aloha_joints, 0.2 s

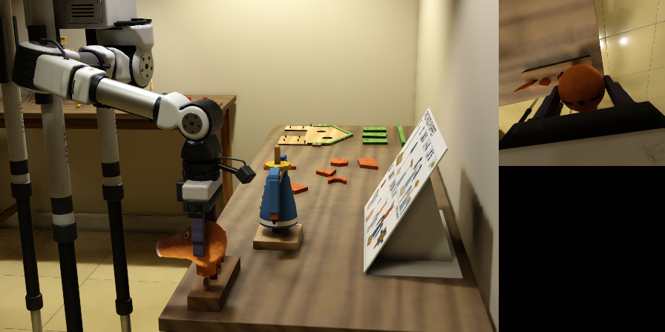R joints 103 98 -103 94 -83 77 -11, 533 -454 126, 0 0 -100, 1 -100 0, 78. Torso joints 664. Base. Camera 845 -1643 594, -18 95 -26, 98 18 -2
[1.794, 1.711, -1.794, 1.645, -1.446, 1.344, -0.184, 0.71, 0.664, 0.000, 0.000, 0.000]

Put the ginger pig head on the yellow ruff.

[1.814, 1.770, -1.743, 1.741, -1.401, 1.374, -0.113, 0.68, 0.664, 0.000, 0.000, 0.000]
